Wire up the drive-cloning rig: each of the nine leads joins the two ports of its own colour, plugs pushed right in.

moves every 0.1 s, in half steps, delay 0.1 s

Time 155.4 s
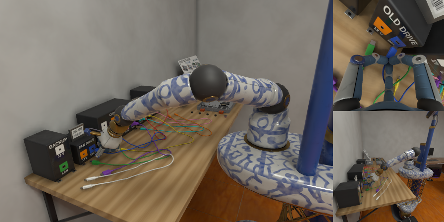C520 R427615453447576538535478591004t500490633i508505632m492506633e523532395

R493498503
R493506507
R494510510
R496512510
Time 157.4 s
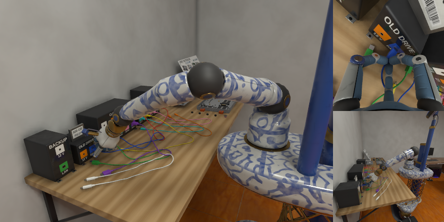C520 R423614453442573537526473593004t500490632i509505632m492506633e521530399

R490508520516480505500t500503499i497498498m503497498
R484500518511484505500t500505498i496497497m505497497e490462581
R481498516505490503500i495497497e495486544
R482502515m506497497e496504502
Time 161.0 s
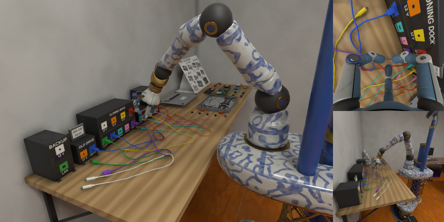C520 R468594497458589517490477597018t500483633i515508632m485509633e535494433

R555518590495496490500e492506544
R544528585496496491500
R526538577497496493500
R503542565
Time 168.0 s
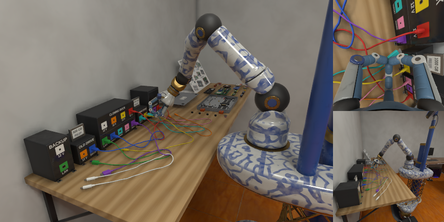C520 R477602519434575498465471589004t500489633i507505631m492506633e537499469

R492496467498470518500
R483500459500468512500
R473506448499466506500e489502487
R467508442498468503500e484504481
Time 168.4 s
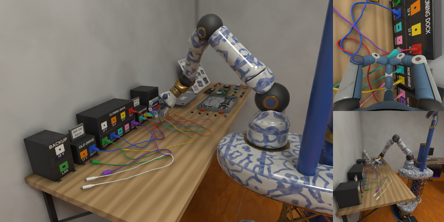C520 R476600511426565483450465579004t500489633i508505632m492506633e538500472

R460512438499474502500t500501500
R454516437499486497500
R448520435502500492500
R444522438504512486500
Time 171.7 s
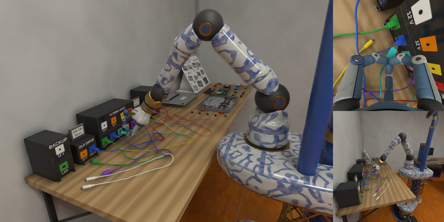C520 R451608479439578514493477597004t500490633i508505632m492506633e531497442

R514514546498536499500
R511512558500534500500
R493516557502526501500
R474522550502518501500
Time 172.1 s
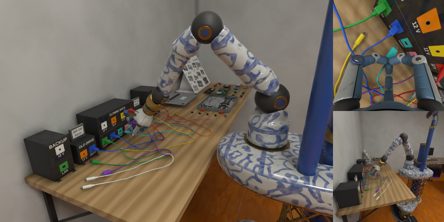C520 R454610486444578528517478596004t500490633i508505632m492506633e529500438

R472520534
R480514518
R489508507
hold
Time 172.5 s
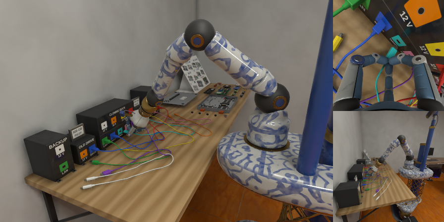C520 R450614494446577533525477594004t500490633i508505632m492506633e524505441

hold
hold
hold
R491500504500508500500
R485498502500512500500
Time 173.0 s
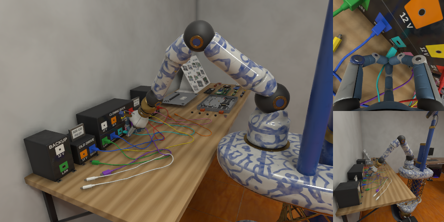C520 R449614494446577533524477594004t500490633i508505632m492506633e524505441

R486502503500508500500
R490506508
R492508509
R494510510
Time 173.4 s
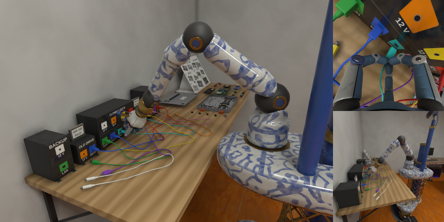C520 R447614494448577536530477592004t500490633i508505632m492506633e523506440

R495510509
R495510509
R493504507
R491498504
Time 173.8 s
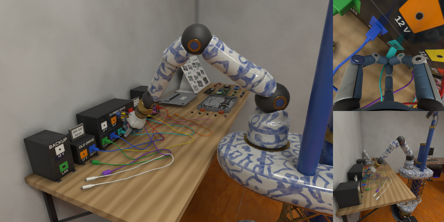C520 R446615495448577536530477593004t500490633i508505632m492506633e522508441

R490496501
R489496503
hold
R492500505
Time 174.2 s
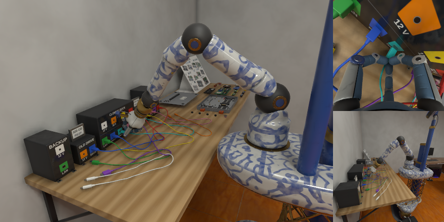C520 R446614495448577536530477593004t500490633i508505632m492506633e522507442

Rt500501500i500499500m501498499
hold
hold
hold
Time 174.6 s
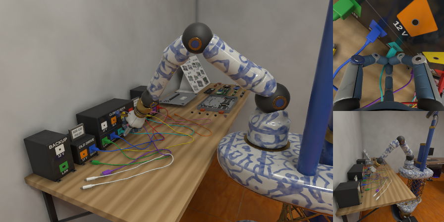C520 R446614495448577536530477593004t500490632i508505632m492506632e522507442

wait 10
R491506506508490502500
R489508507515480507500e482528433
R484506507518476509500t500502500e482536430
R485502509517476510500i499500500m502497499e482540430
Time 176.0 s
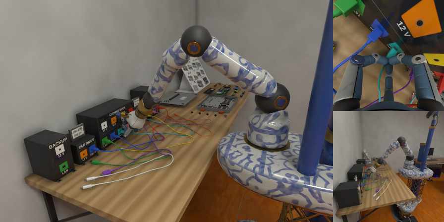C520 R445615495444574536523472593004t500490632i508505632m492506633e520510437

R482502510514480508500t500503499i498499499m503497498e485536444
R481504512510486506500m504497498
R481506512i498499498
R482504510503498502500i498499499
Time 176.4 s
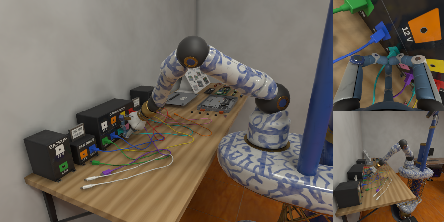C520 R443614496434567534512464593003t500490632i507504631m491505632e517517428

Rt500505498i497498498m506497497
hold
hold
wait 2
R491504506t500504499i499499499m505497498
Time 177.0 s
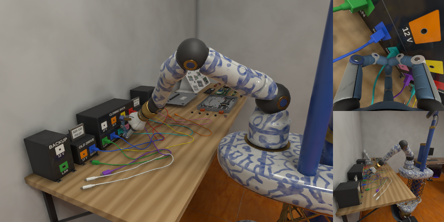C520 R443614496434566535511462592002t500490631i506504630m491505631e516518427

R495504504t500499500i503502500m501500499
R498504503t500494501i508505502m496503501
R498502503498500499500t500493501i509505503m494504501
R502498501498500496500t500493501i507504502m493504501
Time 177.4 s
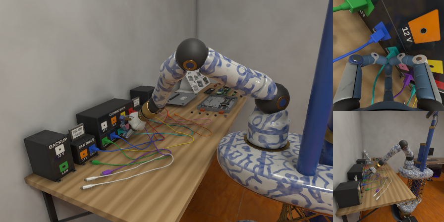C520 R443614496434566535511463592008t500487632i510506631m490506632e516518427

R505492499497500493500
R514484497495500490500t500499500m498501500
R518478494494500487500
R521476492493500489500
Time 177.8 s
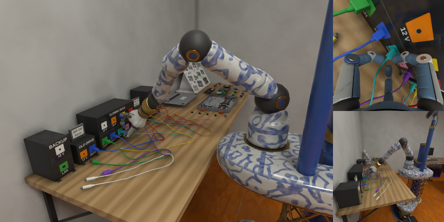C520 R446611494437571533509465593020t500482632i515509632m484509632e519512430

R524478491495500492500
R531480491
R537476490498498496500
R539464505497496493500t500503499i497498499m503498499
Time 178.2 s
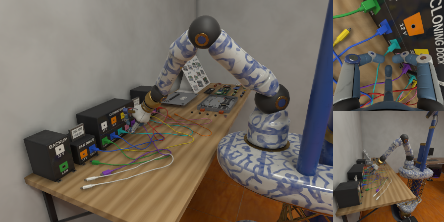C520 R452606491441574531507467594020t500482632i515509632m484509632e527502434

R535458526497492489500t500501500i499500500m501499500
R529464537497492489500e571444588
R524472538496492491500e560460574
R519478538496492491500e538478530
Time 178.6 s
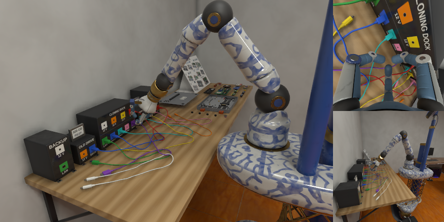C520 R460597496444579527500468595017t500483632i514508632m486508632e539491447

R520482536498492492500
R530488544497490489500
R545496568495486485500
R557504587494484482500
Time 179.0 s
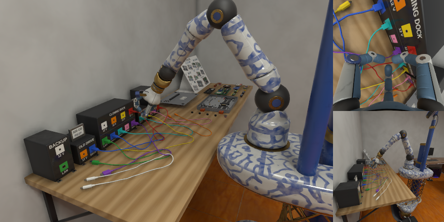C520 R466593504448583521491470595017t500483632i514509632m486508632e544489452

R562504594496482484500
R561506591495480485500
R560512590494480487500
R555520590494482487500
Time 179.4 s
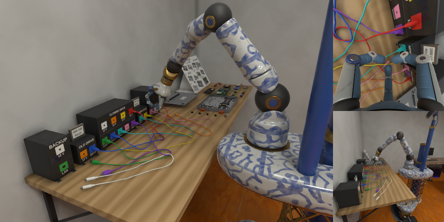C520 R480593524456589511474476593017t500483632i514509632m486508632e543492462

R548534583495486490500
R535544573497490493500
R520544566
R507542561501498498500
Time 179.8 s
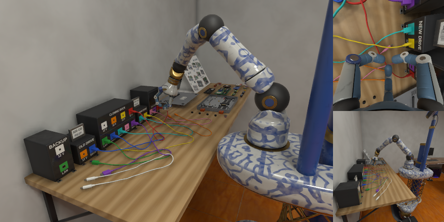C520 R489601540461592504463481591017t500483632i514509632m486508632e540500476

R500538554
R497532543500500500500
R497524531
R498516522
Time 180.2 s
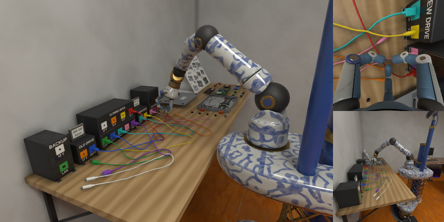C520 R490608550462592503463481591017t500483632i514509632m486508632e538509485

R497510512
hold
hold
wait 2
R490518496500502500500
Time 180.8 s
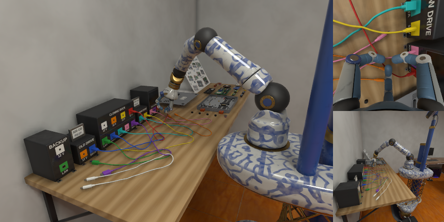C520 R490609552461592504463481591017t500483632i514509632m486508632e537511487

R481532489501506503500e486494477
R479542480501506503500
R483544478501504503500
R489534484
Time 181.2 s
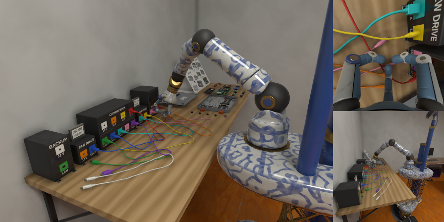C520 R487615549460592505466480592017t500483632i514509632m486508632e535512486

R493524489
R497516493
hold
hold
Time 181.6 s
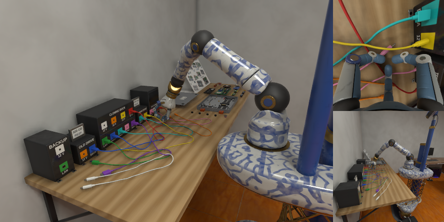C520 R486620546460591506467479592017t500483632i514509632m486508632e534513486

hold
Rm500500501
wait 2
R493504493
R491508485498498499500
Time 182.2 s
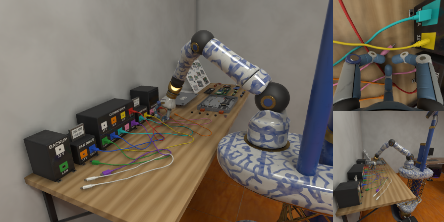C520 R486620546460591506467479592017t500483632i514509632m485508633e534513486

R491512485
R495516490500498500500
R498516496i501499500
R497514501m500500499
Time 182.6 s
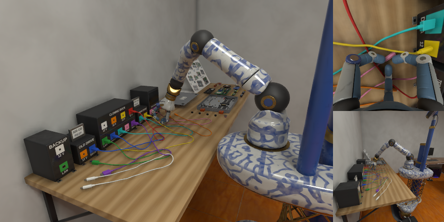C520 R484622542460591505465480592017t500484632i514509632m485509633e533513485

hold
hold
Rt500502501i498498500m502498500
R498508503t500504500i496497500m504497500
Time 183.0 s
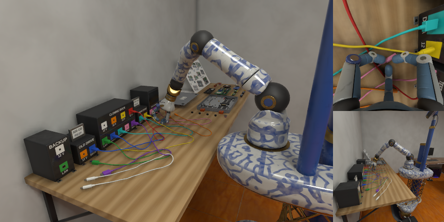C520 R484622542460591505465480592017t500484632i515509633m486509632e533513485

Rt500504500
R498506503t500504500i496497500m504497500
Rt500501500i498499499m501499499
Rt500503498i496497497m504497497
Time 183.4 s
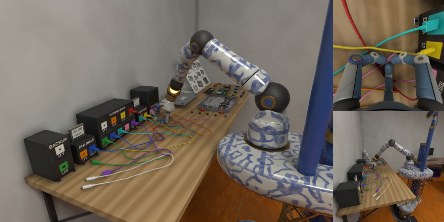C520 R484623542460591505465480592009t500488633i511507633m490506633e533513485

Rt500504497i494496496m505497496
R499500506
R500494507
R500490516t500503498i500499500m503497498
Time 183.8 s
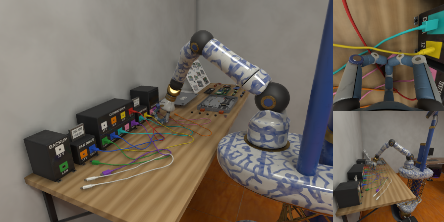C520 R484622542460592505465480592004t500488632i506504629m491507631e533513485

R498484527t500503499i501500501m502497499
R497476536
R494470536t500502499m501498499
R491464530i501501501
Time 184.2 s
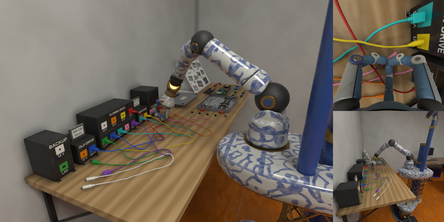C520 R484617547460591505465480592004t500488633i507504630m492507632e534513486

R487464520
R493478512
R496494507
hold
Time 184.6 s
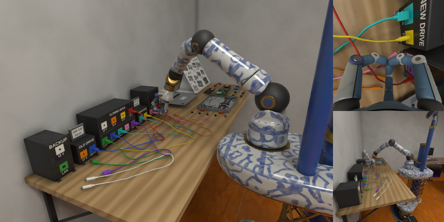C520 R483610550460591505465480592004t500488633i507504630m492507632e534513486

R498504503
hold
hold
R500496500499492506500
R501490494498484515500t500503499i499499500m502497499
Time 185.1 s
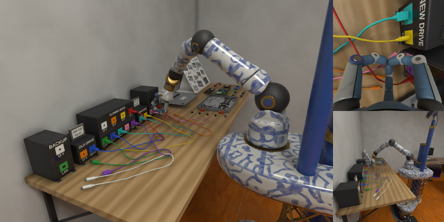C520 R483610550459591504464480591004t500488633i507504630m492507632e534513486

R504488490497478520500
R505488489498474522500t500503498m503497498
R505484489499474525500i499499499
R505484489498476527500
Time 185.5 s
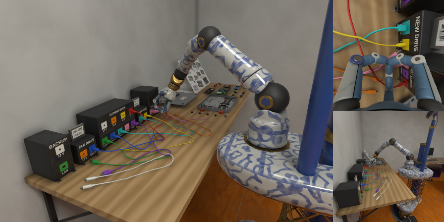C520 R483607547446584496453474584003t500489633i507503630m492507632e541510490

R502486485499476528500i500501500
R500486484499476528500e530486509
R500486477499476528500e524488507
R497490470499476528500m502497498
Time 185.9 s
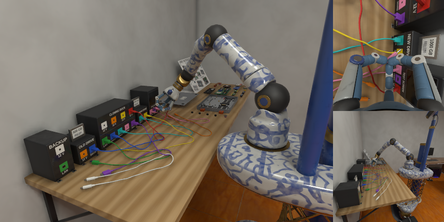C520 R484602542431571484445463575003t500489633i506504630m492507632e549509495

R493492454500474519500i501501501m501497498
R486496435499472509500
R479498424498474503500
R477500423499476502500
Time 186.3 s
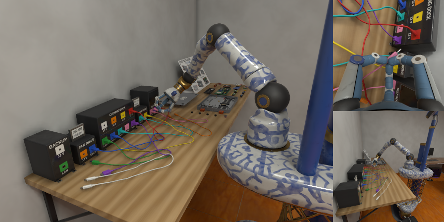C520 R481600529428563470436456563004t500489633i507504630m492507632e551508496

R472502420498480499500
R466504421499488497500
R460508424501500494500
R453510427502508492500
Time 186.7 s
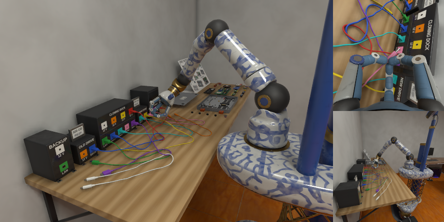C520 R475600511432563463429456555003t500490632i507504631m492506631e549504491

R449514429504514490500t500499501i501501502m499500502
R447516433504520490500e481468435
R453516443504524490500
R461516457503528488500
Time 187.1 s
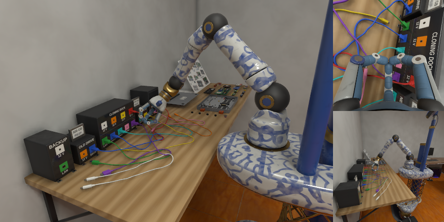C520 R464603495433569473433460563004t500490632i508505632m491505633e545499480

R473514479503530488500
R485512498502532489500
R493510512501534491500
R497512517501536491500
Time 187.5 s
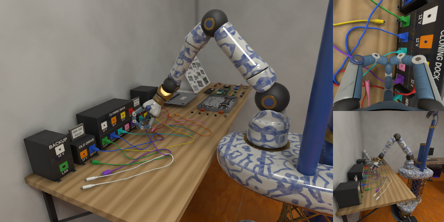C520 R460605491435575489446464576004t500490632i508505633m491505633e542496472

R497512520500536493500
R497510520500536496500
R497510520501536498500
R497510520503536499500
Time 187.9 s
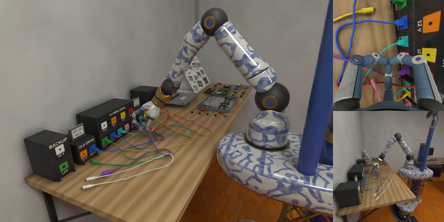C520 R460608495438578507468466588004t500490632i508505633m491505633e541495469

R495512523502536501500
R492514525502536504500
R481518531502530504500
R470520533502522504500
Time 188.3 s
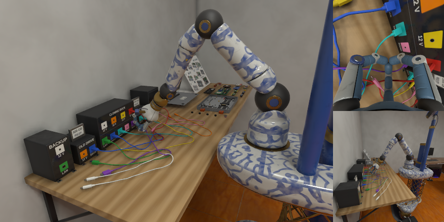C520 R460611500441577524492465593004t500490632i508505633m491505633e535497459

R472520527e464526459
R480516518502504501500e476518467
R488508512e488508474
hold
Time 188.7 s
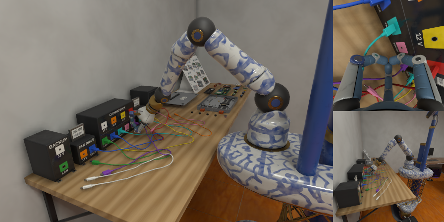C520 R455614504442576530500464593004t500490632i508505633m491505633e528502455

hold
hold
R498504503
hold
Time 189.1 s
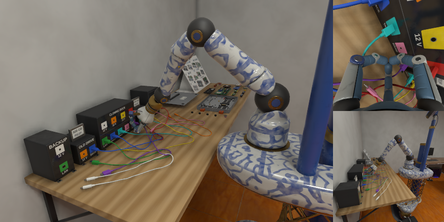C520 R455614505442576530500464593004t500490632i508505633m491505633e527503455

hold
hold
R507492500498490496500t500497500i503501500m498502500
R516480493497478493500t500493500i506503500m494503500
